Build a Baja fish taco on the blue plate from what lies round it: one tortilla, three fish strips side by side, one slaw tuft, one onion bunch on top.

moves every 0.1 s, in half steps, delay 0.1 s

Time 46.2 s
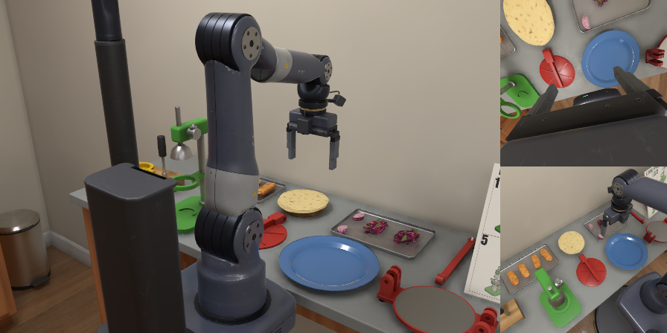C522 R537618539500600500577500436110e491534472

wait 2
R500502498e503490503
Re503480505
Re506472509
Re507470511
Re509466512
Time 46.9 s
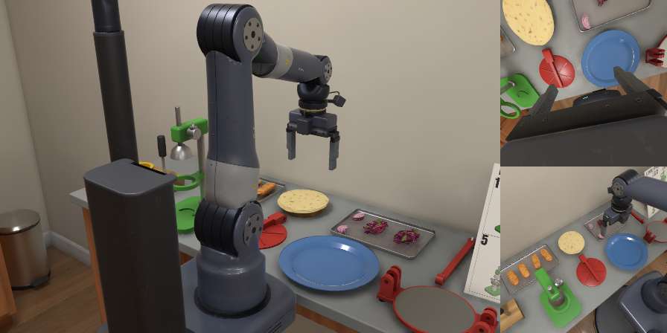C522 R537618538500600500577500436110e492530473

Re509464512
Re509466512
R500498500e507472511
Re506478509
hold
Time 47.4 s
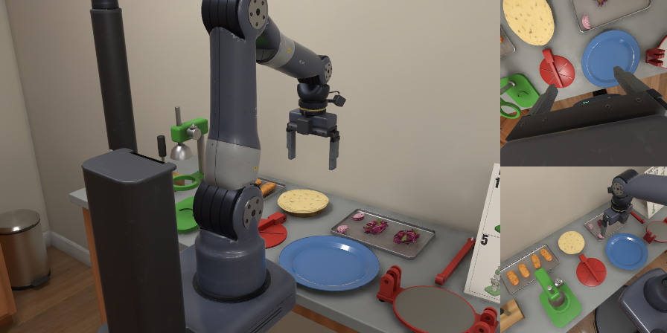C522 R537618539500600500577500436110e494522477

hold
hold
hold
R501498498
hold
B500501500
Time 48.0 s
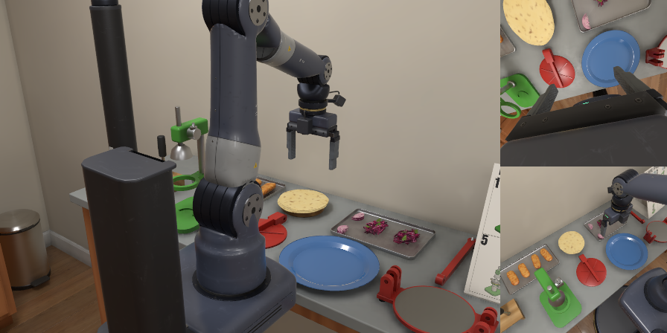C522 R537618539500600500577500436110e495520477

B499507500
B497519500
B494534500
B492545500
B490554500
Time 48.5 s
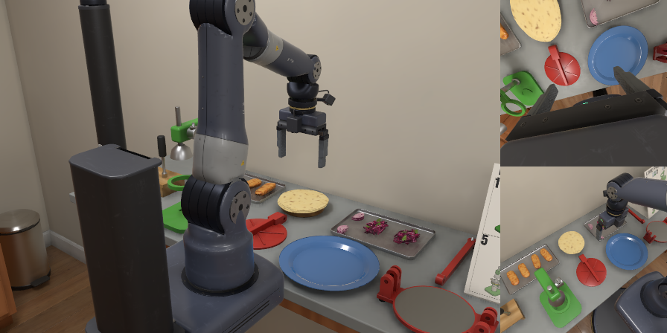C522 R528618544500600500577501436110e488520481

B490559500
B489560500
B490558500
B491552500
B493543501
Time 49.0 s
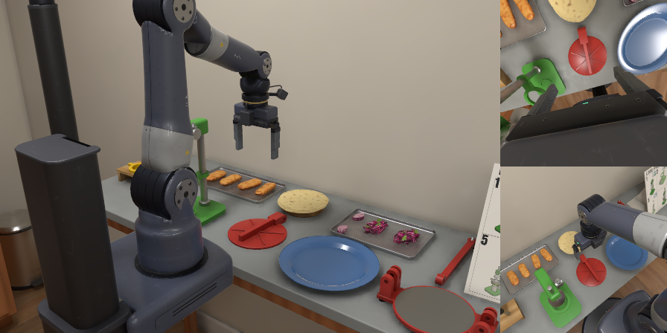C522 R500618559500600500577500436110e460520496

B494532501
B497517500
hold
hold
hold
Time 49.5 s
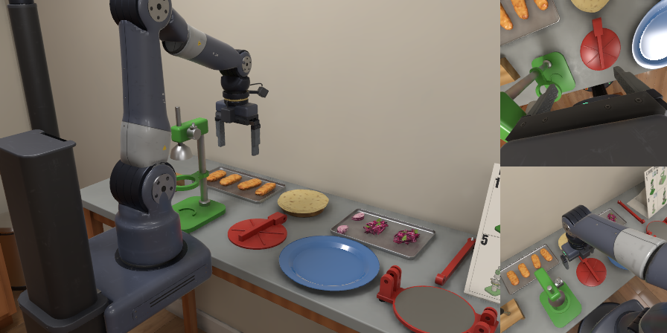C522 R490618565500600500577500436110e448520504

hold
hold
hold
R517512504500502500460
R540526511500504500460
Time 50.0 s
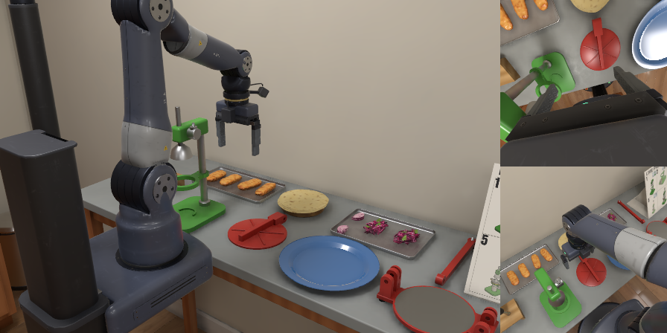C522 R490618565500600500577500436110e448520504

R562542520500506500460
R580554527500508500460
R593562530500510500460
R598564533500512500460
R602562534500514498463
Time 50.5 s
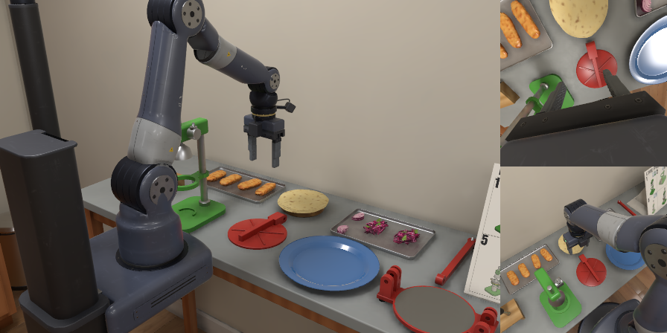C522 R510632572499600500572500430069e462525518

R602562534501516498500
R598566533501516498500
R593572530501514498500
R578580525500512500500
R558584519500510500500
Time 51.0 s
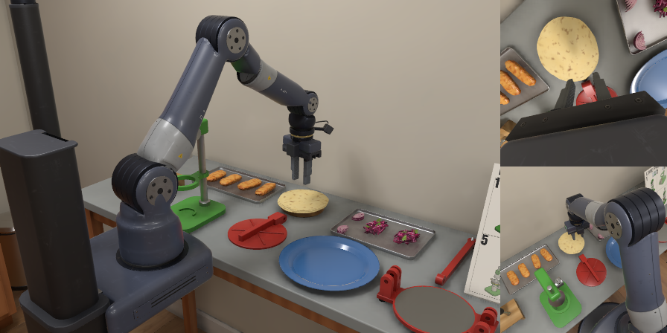C522 R536651581500600500562500421036e484540534

R536572512501506498500
R520552506501504498500
R506526501
R502508500
hold
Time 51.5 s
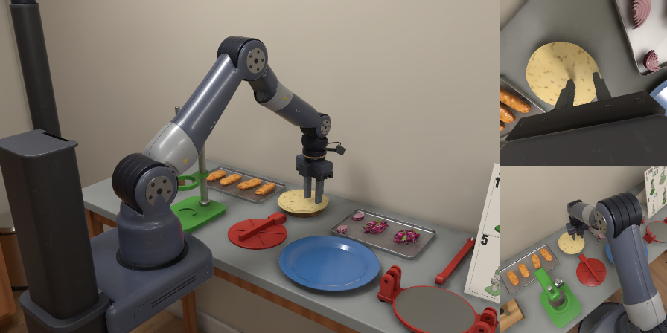C522 R544665583500600500558500419036e495553541

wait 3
R498496499
hold
R499496496
hold
R500498498
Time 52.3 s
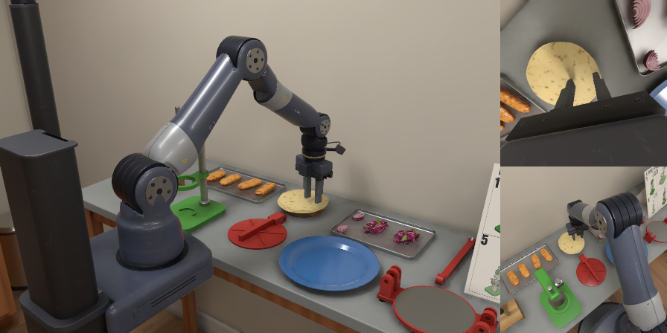C522 R544665583500600500558500419036e495553541

hold
R498502499
R498504499
R498508500
R498508500
R498508500
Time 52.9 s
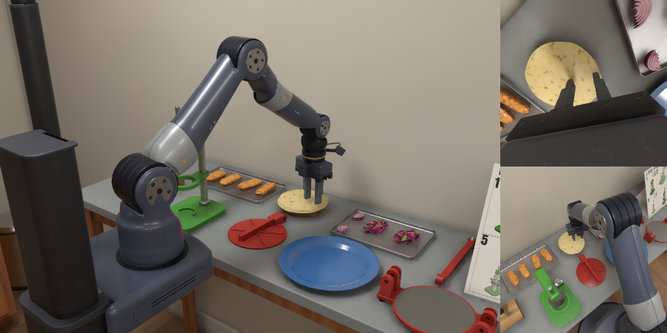C522 R543666583500600500558500419036e495553541

R498508499
R500510498
R500510498
R500508498
R500498498
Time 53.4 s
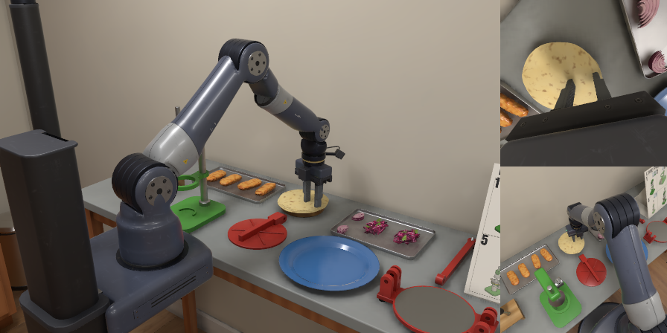C522 R543669584500600500558500419036e496554542

hold
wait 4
R498502499
R498502499500500500490
R500502498500500500490
R500502498500500500490
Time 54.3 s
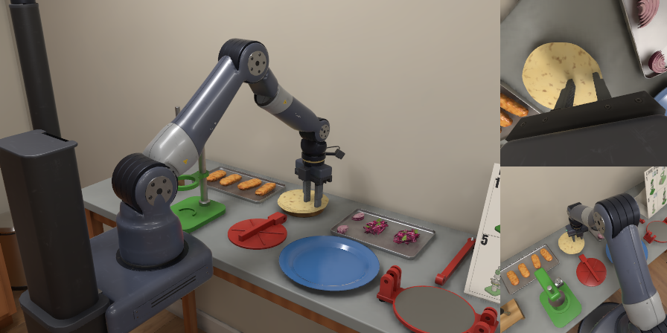C522 R543669583500600500558500419036e496554542

R500502498500500500490
R500502498500500500490
R500502498500500500491
R497502497500500500492
hold
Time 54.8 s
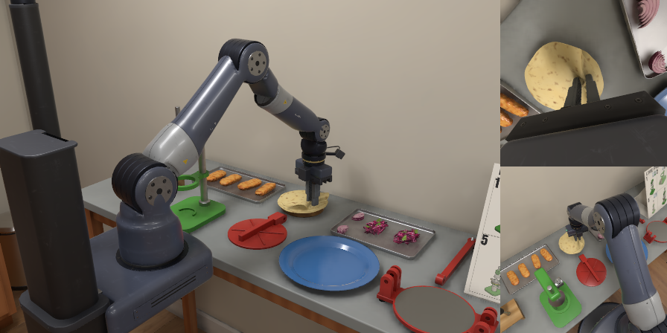C522 R543669584500600500558500419008e496555542

R500502498500500500495
hold
hold
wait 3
R500488498
R503472497
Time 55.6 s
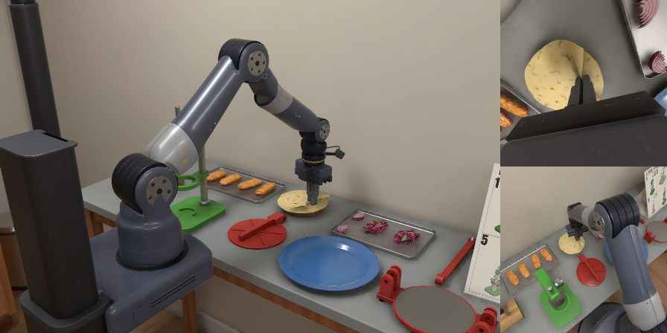C522 R543669584500600500558500419003e496554542

R511450493
R517436486
R521450466
R522470446
R510474420
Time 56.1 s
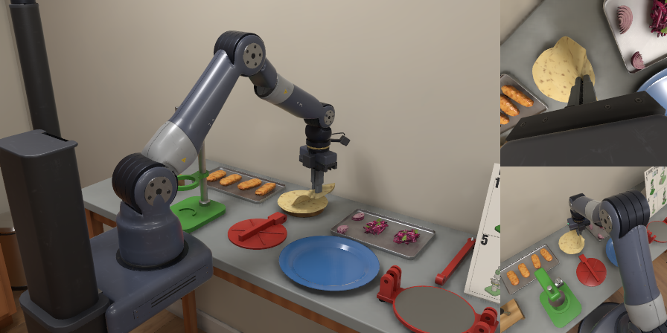C522 R547657580500600500558500419003e494549537

R497466400
R485456391
R477448390
R470448390
R468456388
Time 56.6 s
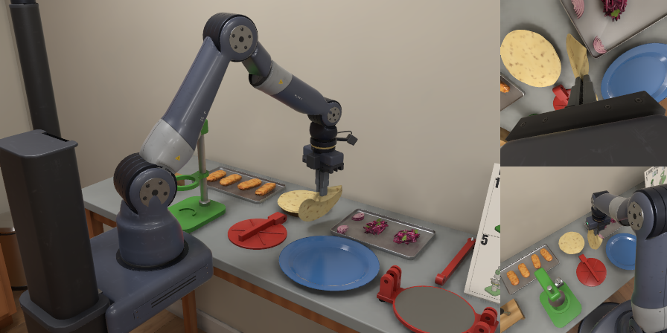C522 R546647555500600501558500419003e488537521

R464472391
R464486399
R470500423
R478506448
R487506472
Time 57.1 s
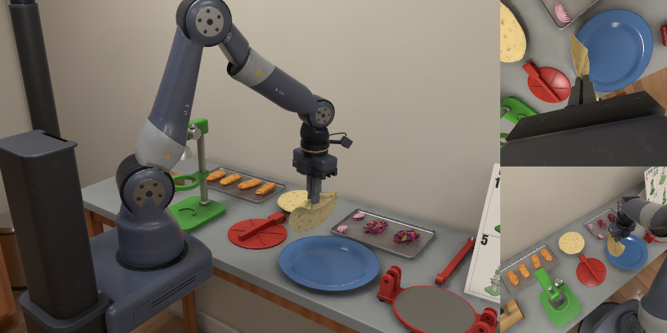C522 R537641528500600501558500419003e477527507

hold
hold
hold
hold
hold
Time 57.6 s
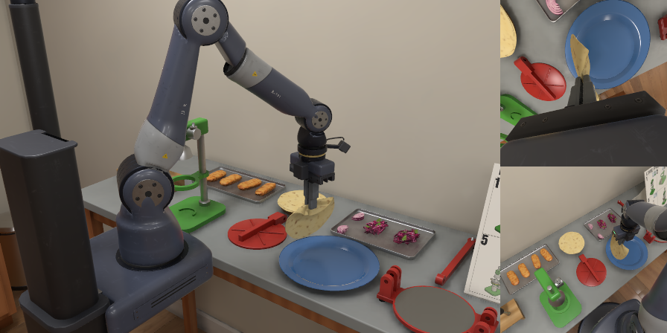C522 R535642525500600500558500419003e476527505

R502500500
hold
R500500500
hold
hold
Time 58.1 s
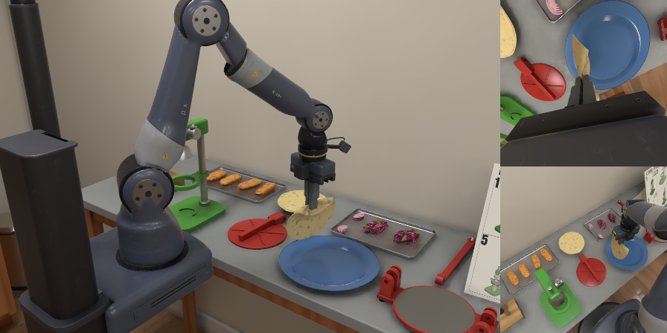C522 R536642525500600500558500419003e476527505

hold
hold
hold
hold
hold
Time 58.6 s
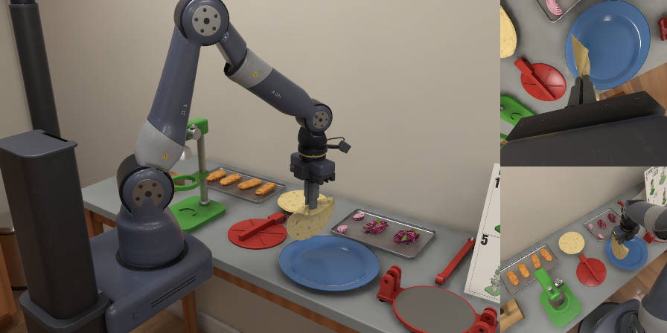C522 R535642525500600500558500419003e476527505

hold
hold
hold
hold
hold
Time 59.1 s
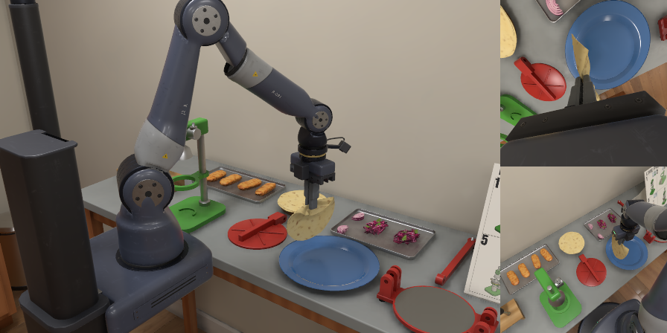C522 R535642525500600500558500419003e476527505

hold
hold
hold
hold
hold
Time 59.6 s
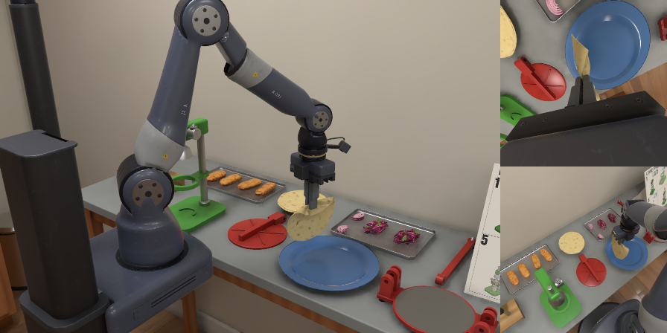C522 R535642525500600500558500419003e476527505

hold
hold
hold
hold
hold
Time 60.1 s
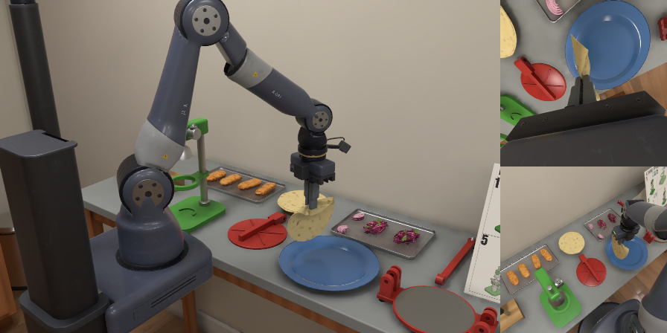C522 R535642525500600500558500419003e476527505

hold
hold
R503520493
R509542486
R516554474
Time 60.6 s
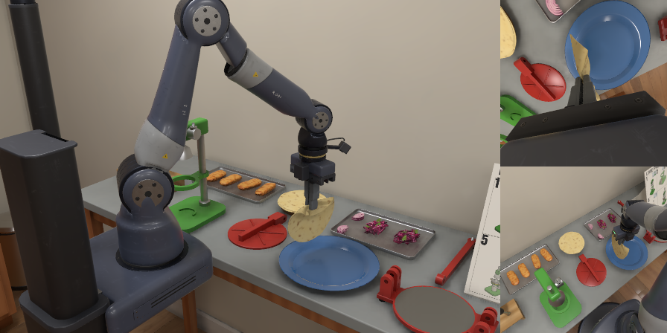C522 R536644524500600500558500419003e477527506

R523556466
R527552459
R532546453
R535544449
R535540449
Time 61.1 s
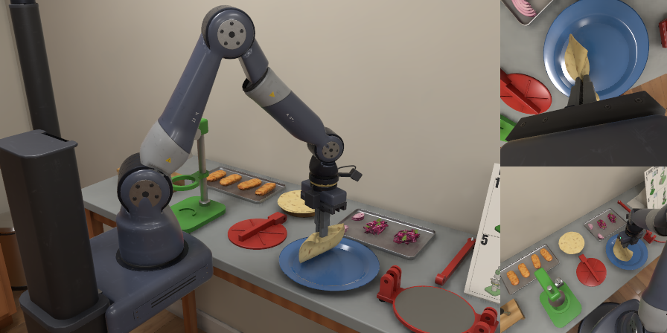C522 R542658515500600500558500419003e490534504

R537534448
R537528448
R529528458
R518526471
R506522490
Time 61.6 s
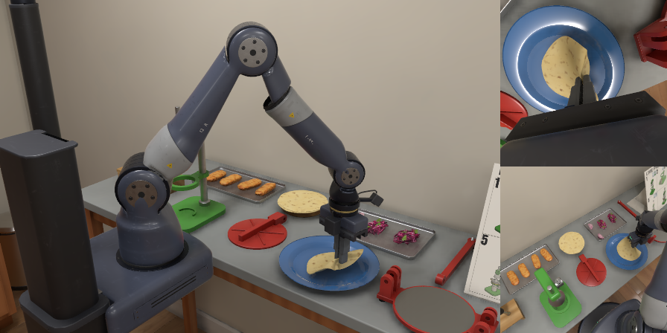C522 R552668501500600500558500419003e501542498

R495516505
R490514511
R488514511
R490514511
R492512510500500500540
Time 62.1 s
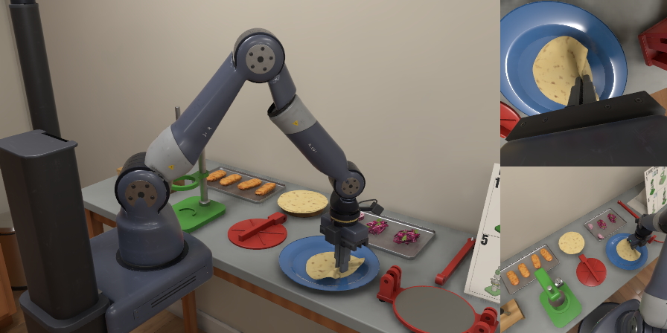C522 R552673502500600500558500419003e504544499

R496506507500500500540
R497502503500500500540
R498502500500500500532
hold
hold
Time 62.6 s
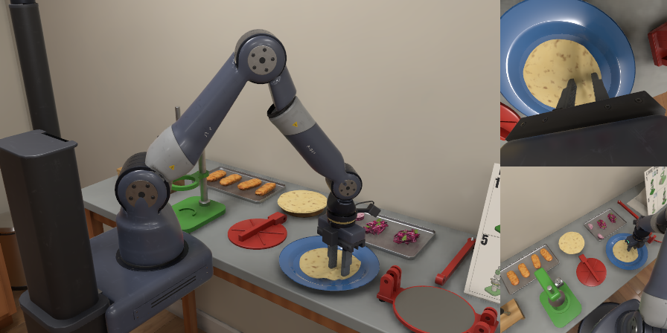C522 R551674503500600500558500419036e505545500

hold
hold
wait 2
R499478502
R497452507
R493422522
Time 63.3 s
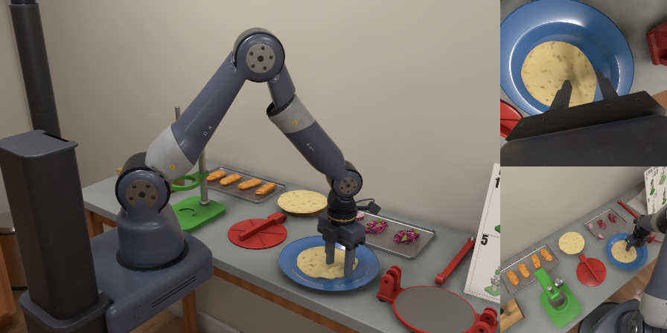C522 R551671504500600500558500419050e504544500

R487406540500498500507
R476410565
R467422588
R460446604
R456466611500498500500
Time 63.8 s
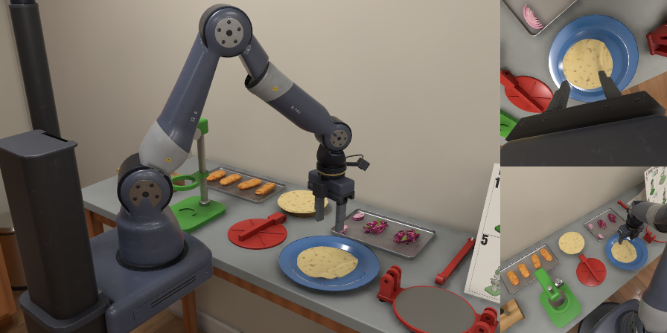C522 R545649520500600500559499419057e488533505

R453480618
R454488620502498501500
R454494620502498501500
R454498620
R454500620500498500500
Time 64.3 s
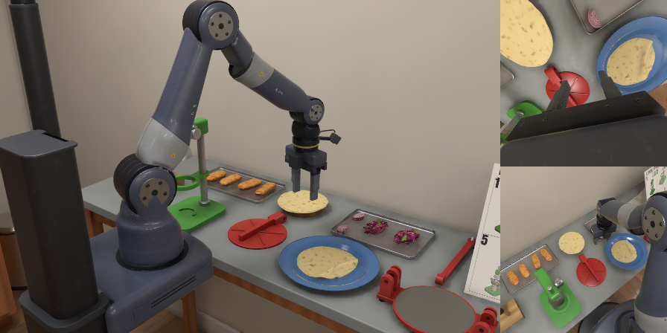C522 R533645552500600500560500420057e479531517

R452500620
R452500618502496500500
R451502616
R452504618502498501500
R449506617
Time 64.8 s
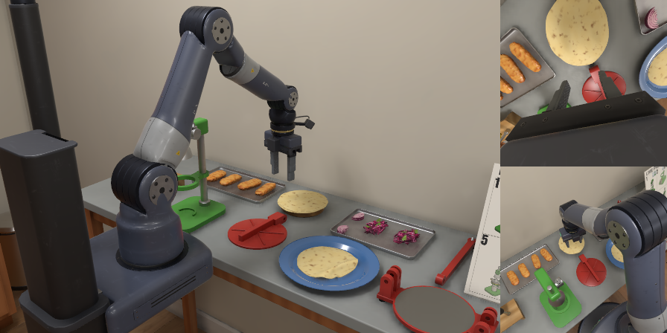C522 R520645584501600499562499422057e476535532

R447510617502498500500
R446514613
R447524609500498502500
R446536605
R450552594502498500500
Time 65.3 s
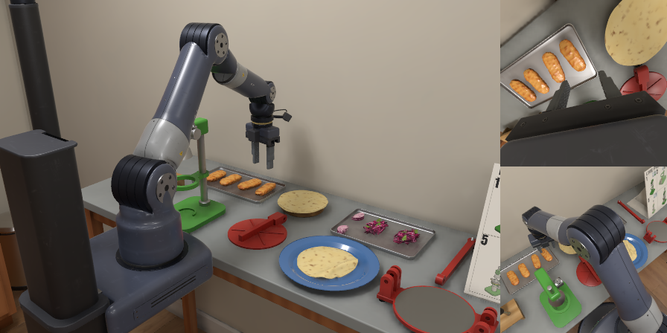C522 R506650616500600499563499423057e472546550

R456562576
R469558550
R480546529
R493524512
hold
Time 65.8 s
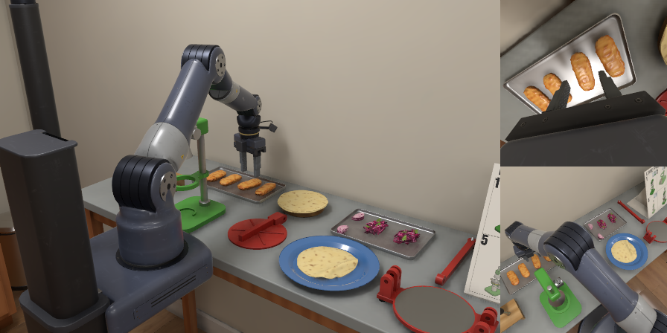C522 R497664632500600499564499423057e470560565

hold
R501498496
R501502496500498500500
R499516496
R497532495500496500500
R497538495
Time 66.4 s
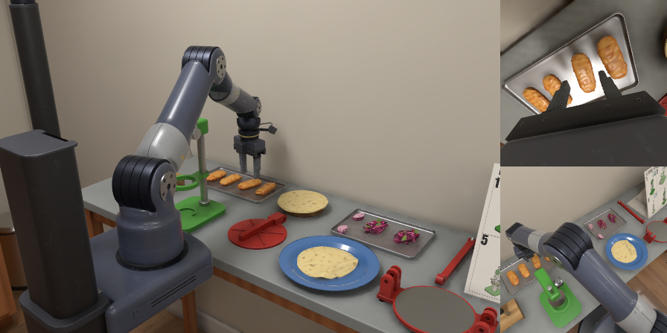C522 R497666632500600500564500423057e470561566

R499534496
R501524496
R501518496
hold
R500500498
